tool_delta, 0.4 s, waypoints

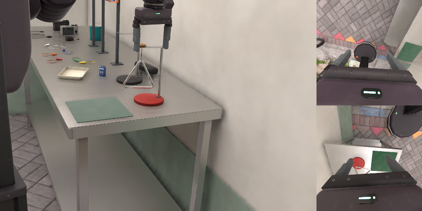R -5 259 1157, 0 100 0, -82 0 -57, 101. L -628 154 1106, 0 100 0, 82 0 57, 110. Camera 522, 2 37 93, 100 -6 0

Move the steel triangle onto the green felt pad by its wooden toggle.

R462485491501500481431 L499500501500500500500
